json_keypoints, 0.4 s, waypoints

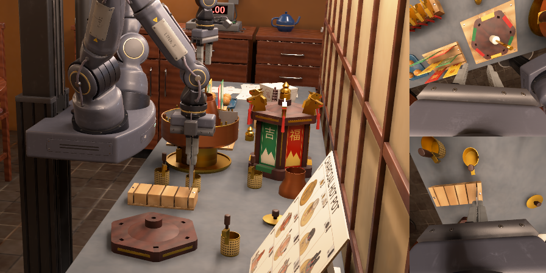R 348 -296 127, 0 0 -100, 100 -2 0, 1. L 285 409 261, 0 0 -100, -41 -91 0, 44. Base. Camera 560 -1842 651, -11 95 -28, 99 13 4
{"right": {"points": [348.1, -296.4, 247.0, 337.2, -296.0, 127.0, 358.6, -296.4, 127.0]}, "left": {"points": [284.4, 408.4, 381.4, 271.5, 379.5, 261.3, 297.8, 437.8, 261.5]}, "base": [0.0, 0.0, 0.000]}

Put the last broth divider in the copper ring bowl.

{"right": {"points": [317.9, -202.5, 358.6, 308.8, -197.6, 238.6, 327.1, -206.5, 238.5]}, "left": {"points": [284.0, 408.9, 381.3, 271.1, 380.0, 261.2, 297.5, 438.2, 261.4]}, "base": [0.0, -0.1, 0.000]}
